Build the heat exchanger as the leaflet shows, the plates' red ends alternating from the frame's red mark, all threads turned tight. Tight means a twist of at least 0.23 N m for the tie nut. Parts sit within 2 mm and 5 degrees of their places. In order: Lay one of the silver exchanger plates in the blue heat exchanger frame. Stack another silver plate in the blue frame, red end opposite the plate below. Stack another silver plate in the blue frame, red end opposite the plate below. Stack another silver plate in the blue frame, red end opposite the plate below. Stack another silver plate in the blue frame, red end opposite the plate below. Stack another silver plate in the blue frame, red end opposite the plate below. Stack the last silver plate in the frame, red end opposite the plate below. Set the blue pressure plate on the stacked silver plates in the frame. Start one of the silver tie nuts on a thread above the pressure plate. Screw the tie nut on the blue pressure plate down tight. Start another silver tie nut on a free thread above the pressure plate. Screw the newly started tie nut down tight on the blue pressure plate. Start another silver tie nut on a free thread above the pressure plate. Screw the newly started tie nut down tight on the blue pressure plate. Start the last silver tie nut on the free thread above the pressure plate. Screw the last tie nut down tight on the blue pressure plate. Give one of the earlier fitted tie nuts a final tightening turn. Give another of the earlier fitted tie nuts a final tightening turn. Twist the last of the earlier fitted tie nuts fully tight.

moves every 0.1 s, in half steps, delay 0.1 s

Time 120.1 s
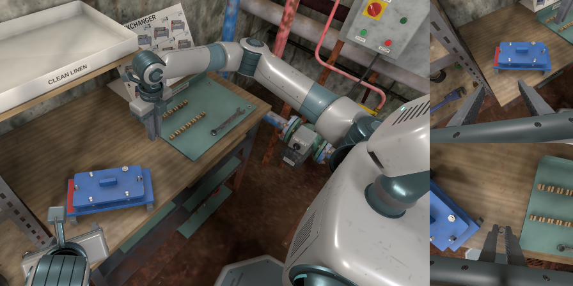C548 R467679407501600500553499585016e539622450 L440662321472577558590500544076e467634201

R402498361500434503500
R402498361500434503500e395494372
R402498361498434501500e403488363 Le498498501
R404498364500438503500
R409502371500442503500
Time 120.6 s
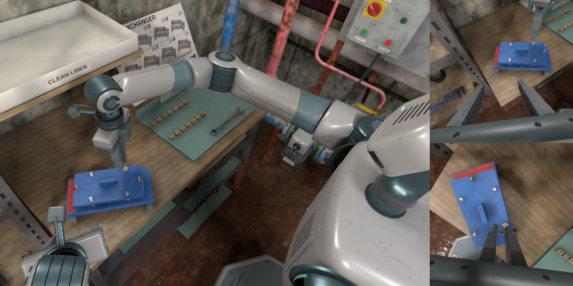C548 R446679378501600500508500600016e517620423 L440662321472577558590500544076e467633200

R422510388500452503500
R438520412500466503500
R457526437500480503500
R474526462
R487518480
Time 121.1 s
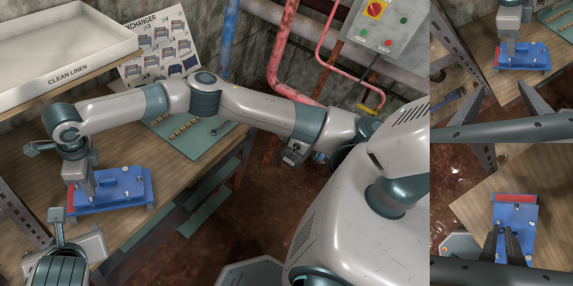C548 R433683359500600501484500599016e508622400 L440662321472577558590500544076e467633201

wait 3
R503498500
hold
hold
R504498502
hold
hold
R504500502
R504504502
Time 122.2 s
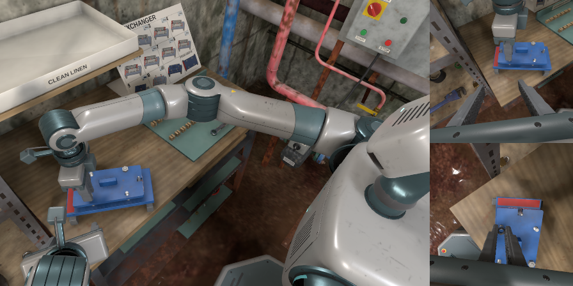C548 R432685358500600500484500599016e507623399 L440662321472577558590500544076e467633201

R505508504
R505512504
R505514504
R504514502
R504512499
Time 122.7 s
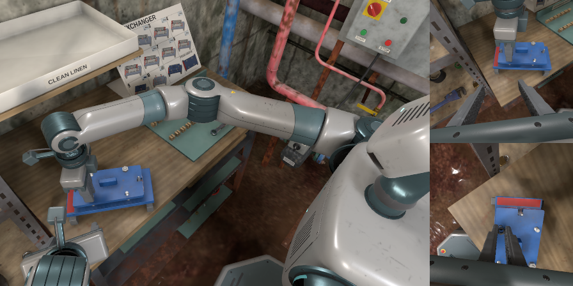C548 R432688359500600500484500599016e507624400 L440662321472577558590500544076e467633201

R504510499
R504508499
R504508502
R504506502
hold
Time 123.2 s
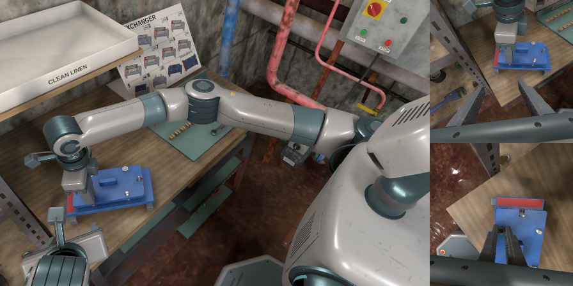C548 R432689358500600500484500599016e508626400 L440662321472577558590500544076e467633201

hold
R504500502500532500500e497496492
R504500502500566500500
R504500502500602500500
R504500502500624500500
R504500502500636500500
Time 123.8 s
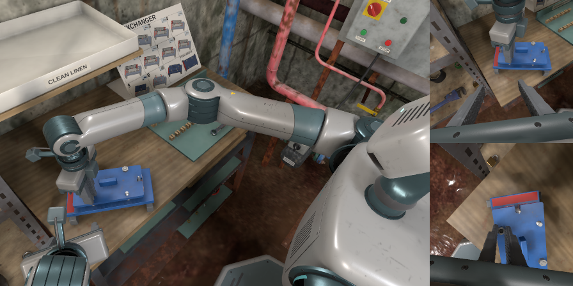C548 R432689358500600500522500597016e508626400 L440662321472577558590500544076e467633201

R504500502500642500500e498506491
R504500502500644500500 Le500506500
R504500502500644500500
R504500502499644498500e498506491
R504500502499644498500
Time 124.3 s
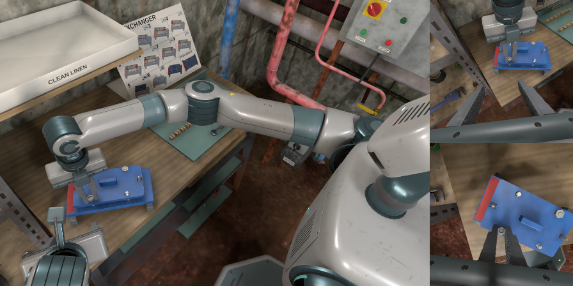C548 R432690358500600500595500532016e507627399 L440662321472577558590500544076e467634201

R504500502500644500500
R504500502500644500500e496506491
R504500502500644500500
R504500502499644498500
R504500502499644498500
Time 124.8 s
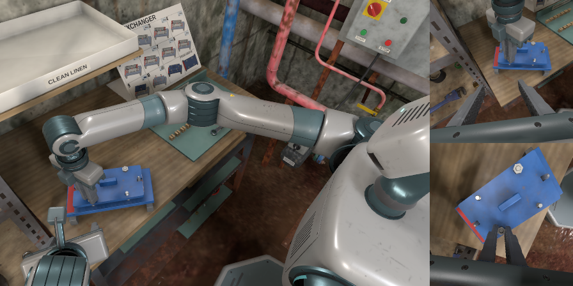C548 R432690358500600500576500435016e507628399 L440662321472577558590500544076e467634201

R504500502499644498500e500508493
R504500502499644498500
R504500502499644498500
R504500502499644498500e497504492
R504500502500644500500
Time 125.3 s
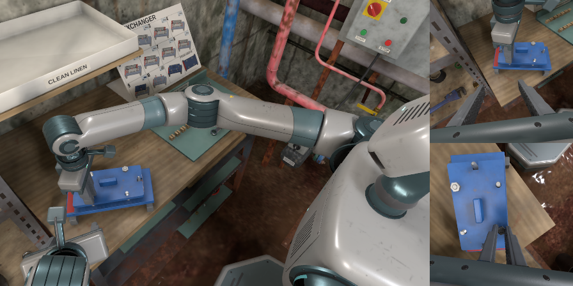C548 R432690358500600500473500404016e508629399 L440662321472577558590500544076e467633201

R504500502500644500500
R504500502500644500500
R504500502500644500500
R504500502500644500500e498512491
R504500502500644500500
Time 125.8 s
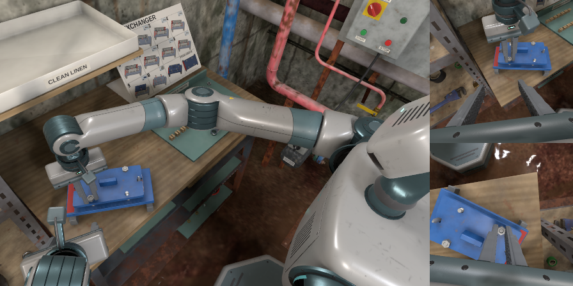C548 R432690358500600500407500464016e508632399 L440662321472577558590500544076e467634201

R504500502500640500500
R504500502500630500500e500508493
R504500502500612500500
R504500502500574500500
R504500502500540500512
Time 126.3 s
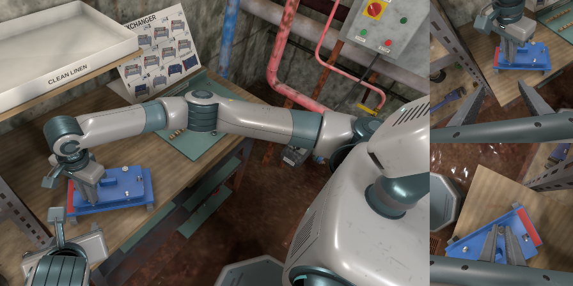C548 R432690358500600500415500553016e508633399 L440662321472577558590500544076e467634201

R504500502500514500500
R503498500500498500500
R503496500500468500500
R504496499500436500500
R503496500500402500500
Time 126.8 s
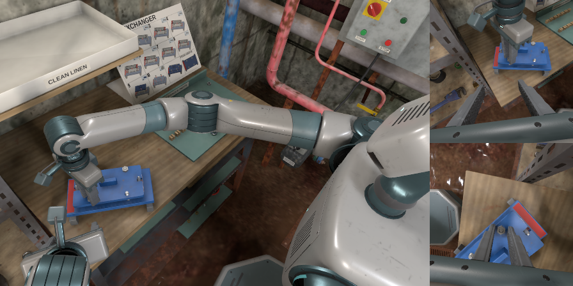C548 R433690359500600500416500554028e508633399 L440662321472577558590500544076e467634201

R503498500498380501500
R503498500498368501500e495486496
R503498500500364500500
R503496500500362500500
R503496500500360500500
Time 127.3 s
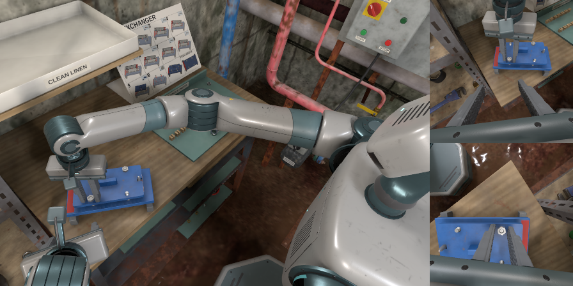C548 R433690359500600500404500470028e508631399 L440662321472577558590500544076e467634201

R503496500500360500500
R504498502500360500500e498490494
R504498502500360500500
R504498502500360500500
R504498499500360500500
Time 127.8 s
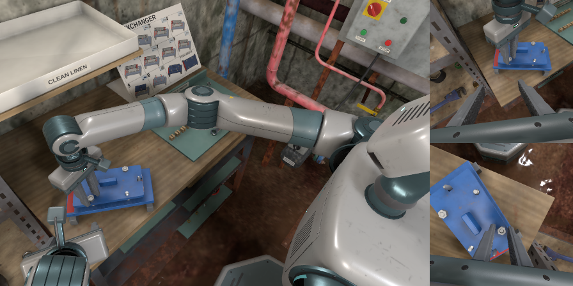C548 R433690359500600500474500403028e507629399 L440662321472577558590500544076e467633201

R503498500500360500500e497488492
R503498500500360500500
R504496502498360501500
R504496502498360501500
R504496502500360500500
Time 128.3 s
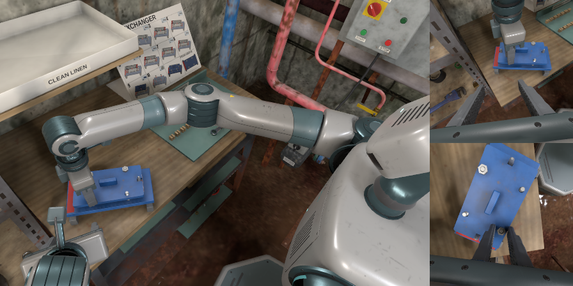C548 R433690359501600500568499427028e507628399 L440662321472577558590500544076e467634201

R503498500500362500500e500492493
R503498500500364500500
R503498500500374500500
R503498500500392500500
R503498500500428500500
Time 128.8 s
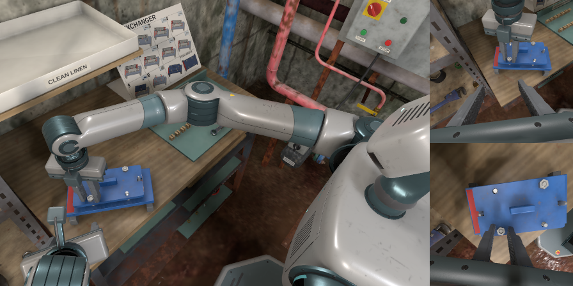C548 R433690359501600500599499514028e507627399 L440662321472577558590500544076e467634201

R503498500500462500472
hold
hold
hold
hold
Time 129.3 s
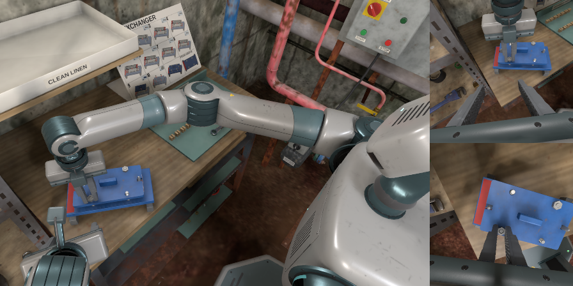C548 R432690359501600500593499537016e507627399 L440662321472577558590500544076e467634201

hold
R504496502500532500500
R504498502500564500500e498496494
R506498501500600500500
R506498501500620500500
R504498502500634500500
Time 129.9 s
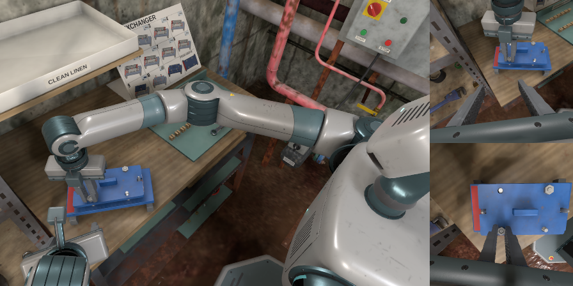C548 R432690359501600500600499491016e507627399 L440662321472577558590500544076e467634201

R504498502500638500500
R504498502500640500500
R504498502500640500500e498504494
R504498502500640500500
R504498502500640500500
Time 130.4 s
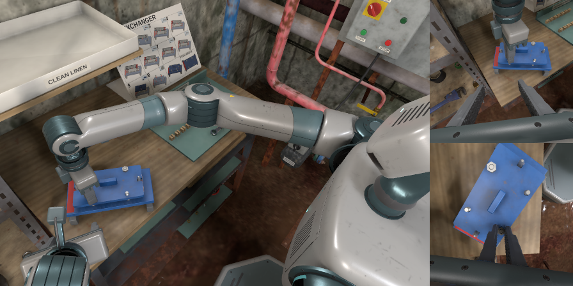C548 R433690358500600499546499411016e508628399 L440662321472577558590500544076e467634201

R504498502500640500500
R504498502500642500500e498506494
R504498502500642500500
R504498502500640500500
R504498502500640500500
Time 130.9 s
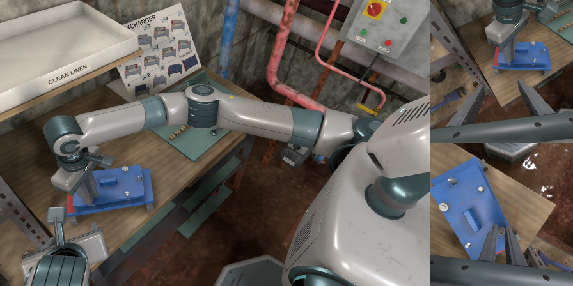C548 R433690358500600499449499414016e508630400 L440662321472577558590500544076e467634201

R504498502499640498500e498508491
R504498502499640498500
R504498502499640498500
R504498502502640499500
R504498502502638499500e499508488
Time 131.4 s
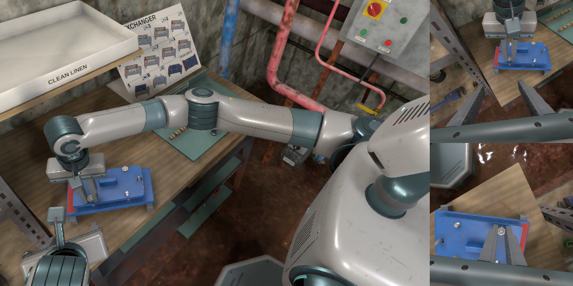C548 R432690358500600499400499497016e508632399 L440662321472577558590500544076e467633201

R504498502502628499500
R505498504500610500500
R505496504500574500500
R505496504500538500512
hold
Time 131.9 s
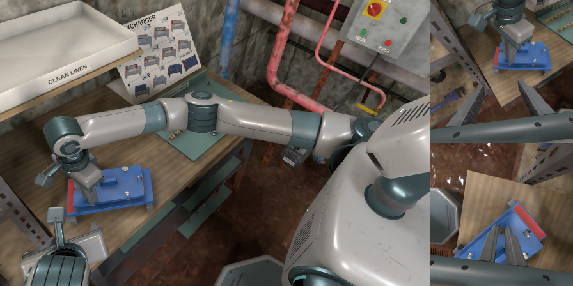C548 R432690358499600500421500562019e508634399 L440662321472577558590500544076e467634201

R504496502500498500500
R502498499500468500500
R502498499500436500500
R503498498500402500500e495486494
R504498499500380500500
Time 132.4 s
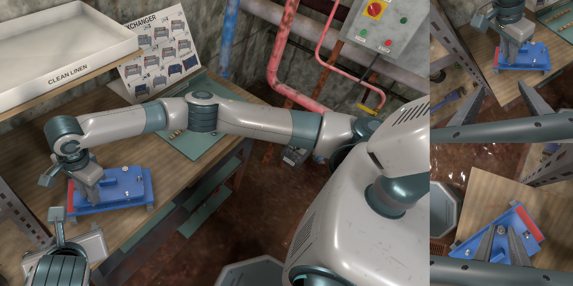C548 R432690359500600500407500537028e508633399 L440662321472577558590500544076e467634201

R504498502500368500500
R504498502500364500500
R503498500500362500500
R503496500500360500500e499488496
R503496500500360500500
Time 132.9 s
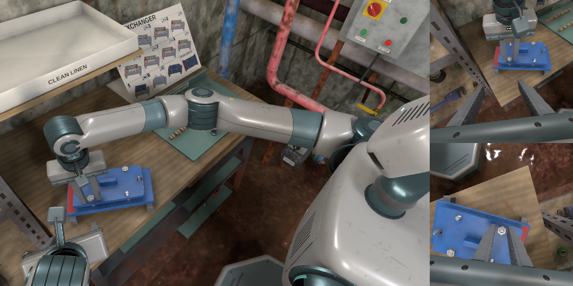C548 R433690359500600500417500445028e508631399 L440662321472577558590500544076e467634201

R503496500500360500500
R504498502499360498500
R504498499499360498500e498490491
R504498502500360500500
R503498500498360501500
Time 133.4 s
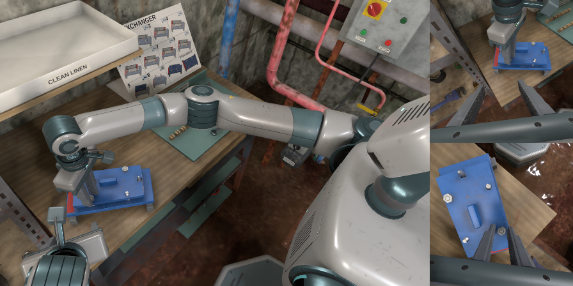C548 R433690359501600500503500400028e507629399 L440662321472577558590500544076e467633201

R503498500498360501500
R503498500500360500500e501490494
R503498500500360500500
R503496500500360500500
R504498502500360500500
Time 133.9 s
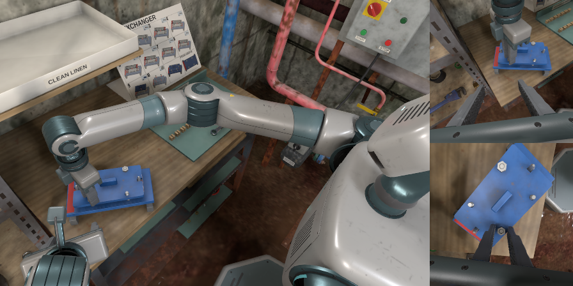C548 R433690359501600500586499449028e507627399 L440662321472577558590500544076e467633201

R504498502498362501500
R504498502498374501500e500492500
R503498500498392501500
R503498500500428500500
R503498500501462502472
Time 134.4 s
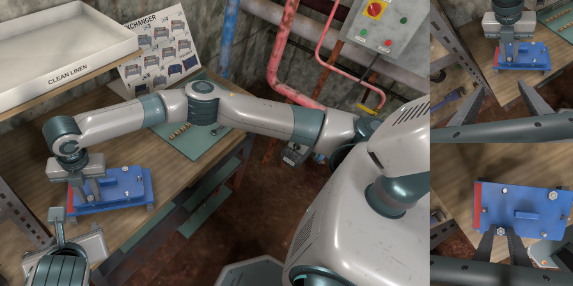C548 R433690359501600500595499530028e507626399 L440662321472577558590500544076e467634201

hold
hold
hold
hold
hold
R504496502500532500500
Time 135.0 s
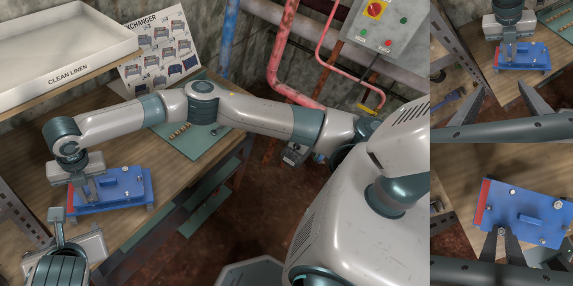C548 R432690359500600501593500536016e507626399 L440662321472577558590500544076e467634201

R504496502500566500500
R504496502500600500500
R504496502500622500500
R504496502500632500500e500506493
R504496502500638500500
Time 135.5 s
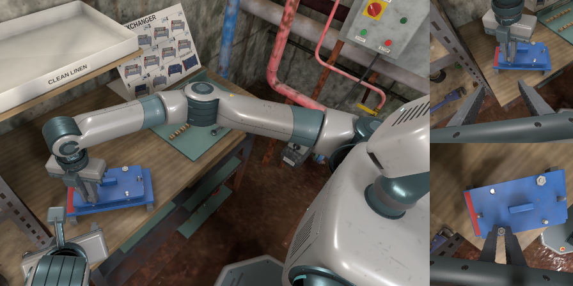C548 R432690359500600500596500470016e507628399 L440662321472577558590500544076e467634201

R504496502500640500500
R504496502500640500500e501504494
R504496502500640500500
R504496502500640500500
R504496502500640500500e498504494
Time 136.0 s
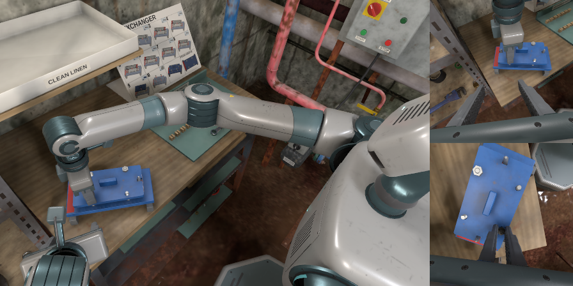C548 R433690358501600500526500404016e508629399 L440662321472577558590500544076e467633201

R504496502500640500500
R504496502500640500500
R504496502500640500500
R504496502500640500500e497504492
R504496502500640500500
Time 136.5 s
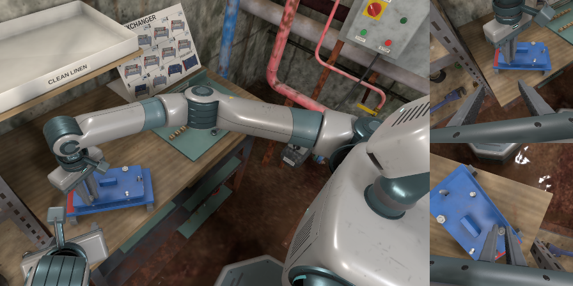C548 R433690358500600499432500426016e508630399 L440662321472577558590500544076e467634201

R504496502500640500500
R504496502500640500500
R504496502500638500500
R504496502500636500500e496508488
R504496502500626500500
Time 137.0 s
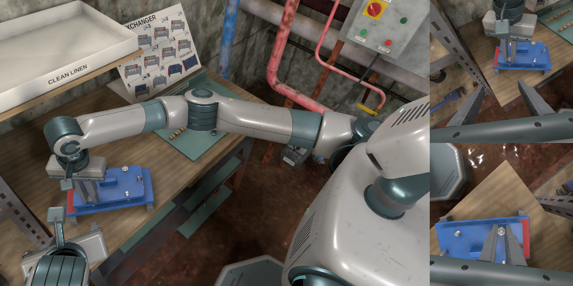C548 R432690358500600500401500517016e508633399 L440662321472577558590500544076e467634201

R504496502500608500500
R505496504500574500500
R505496504500538500512
hold
R503498500500498500500
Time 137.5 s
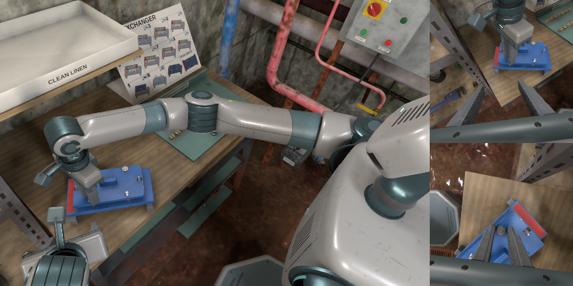C548 R433690359499600500422500562028e508634399 L440662321472577558590500544076e467634201

R502500499500468500500
R502500499500434500500
R504498499500398500500e498488497
R504496499500374500500
R503496500500360500500
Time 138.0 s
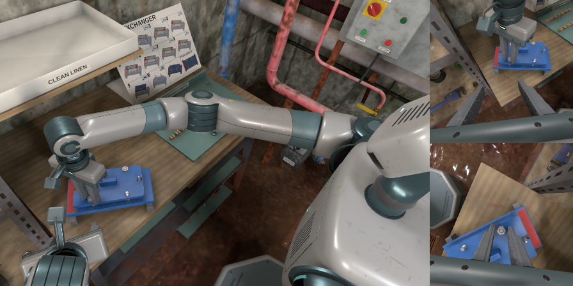C548 R433690359500600500402500518028e508632399 L440662321472577558590500544076e467634201

R503498500500354500500
R503498500500352500500e495484494
R503498500500352500500
R504496502500354500500
R504496502499354498500
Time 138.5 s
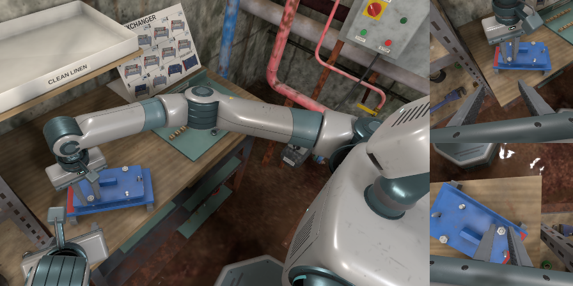C548 R433690358500600500444500417028e507630399 L440662321472577558590500544076e467634201

R504498502499354498500
R503498500500352500500e501490494
R503498500498352501500
R503496500498354501500
R504498502500366500500
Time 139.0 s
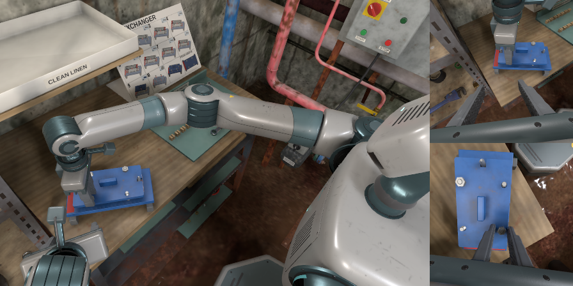C548 R433690359501600499535499406028e507628399 L440662321472577558590500544076e467633201

R504498502500386500500
R503498500500424500500
R503498500500460500472
hold
hold
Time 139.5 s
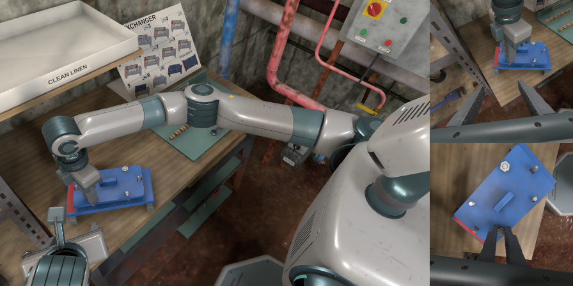C548 R433690359501600500578499437016e507628399 L440662321472577558590500544076e467633201

hold
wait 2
R503498500500532500500e498496494
R503498500500568500500
R503498500501604502500
R503498500501626502500
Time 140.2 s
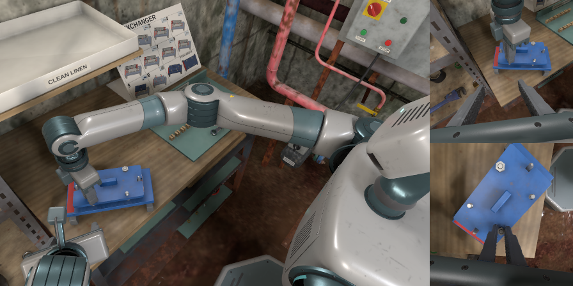C548 R433690359501600500562499422016e507628399 L440662321472577558590500544076e467634201

R503498500501638502500e498506494
R503498500500642500500
R501498502500644500500
R502498503500646500500
R502498503502646499500e500504493
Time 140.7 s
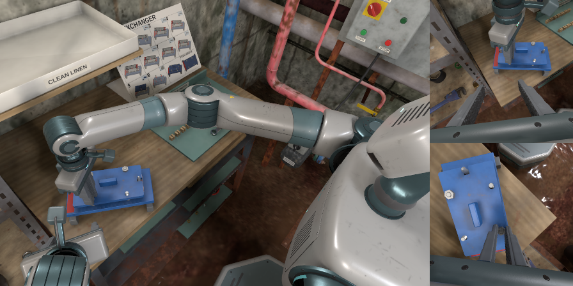C548 R433690358501600499469499405016e508630399 L440662321472577558590500544076e467634201

R502498503502646499500
R502498503502646499500
R502498503502646499500
R502498503502646499500
R502498503502644499500e500508490
